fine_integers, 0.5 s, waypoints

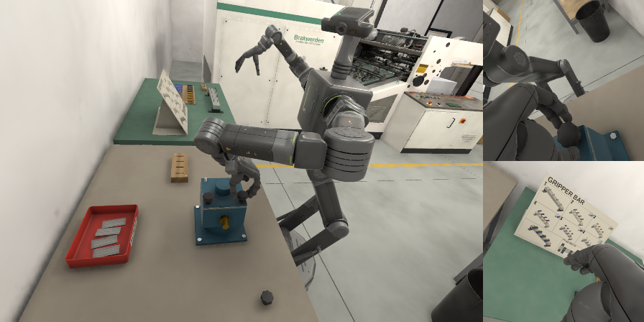R 332 -385 365, 0 0 -100, 100 0 0, 96, tips 15 -12 123, 21 106 124, 4 106 125, -13 107 122, -28 104 102. L 321 414 182, 0 0 -100, 92 39 0, 31, tips 14 -23 125, 23 -69 125, 6 -69 125, -10 -43 56, -22 -42 51. Base. Camera 373 945 641, -5 -84 -54, -99 -2 13
33205,-38533,36525,-22208,-22209,21,9600,1496,-1205,12306,2111,10565,12424,395,10632,12532,-1254,10668,12163,-2815,10435,10223,32075,41379,18235,17380,26143,-66,3053,1406,-2320,12475,2342,-6882,12529,551,-6866,12504,-1009,-4334,5573,-2210,-4228,5076,0,0,0

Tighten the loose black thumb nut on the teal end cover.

33145,-38407,36579,-22218,-22216,18,9600,1492,-1201,12307,2112,10562,12425,393,10631,12533,-1256,10666,12164,-2816,10434,10224,31969,41640,18173,-276,31356,79,3617,1531,-2115,12452,2342,-7182,12529,652,-7280,12503,-995,-4154,6386,-2112,-3889,5733,0,-3,1
